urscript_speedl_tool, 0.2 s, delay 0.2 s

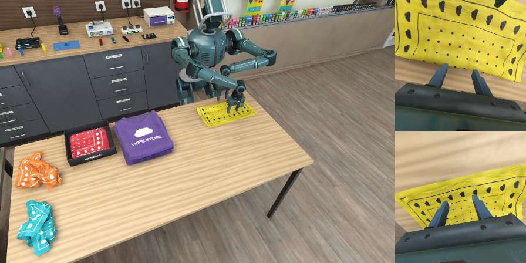R 298 1037 1219, -5 99 9, -91 -1 -42, 56. L 238 1037 1347, 4 99 -10, -90 -1 -43, 57. Base. Camera 1102, 4 72 70, 100 -6 0

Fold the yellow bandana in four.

speedl(in_tool([-0.002, 0.002, 0.026, 0.00, 0.00, 0.00]), a=5) # right
rq_move(126) # right
speedl(in_tool([0.007, -0.002, 0.027, 0.00, 0.00, 0.00]), a=5) # left
rq_move(123) # left
set_base([0.000, 0.000, 0.00])
